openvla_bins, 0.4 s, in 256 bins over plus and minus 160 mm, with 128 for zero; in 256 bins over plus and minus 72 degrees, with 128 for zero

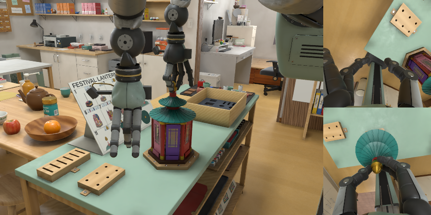R 45 -73 908, -1 94 33, 57 -27 78, 20, tips 0 -20 144, 23 9 146, 0 18 146, -23 77 145. L -79 73 655, -2 94 33, -1 -33 95, 33, tips 0 26 144, 23 -103 129, 0 -24 147, -23 -103 129. Base. Camera 1310, 1 -94 -33

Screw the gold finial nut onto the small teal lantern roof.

125 129 126 127 208 156 10 128 128 128 128 128 128 128 128 128 128 128 128 128 128 128 128 128 128 67 128 128 128 128 128 128 128 128 128 128 128 128 128 128 128
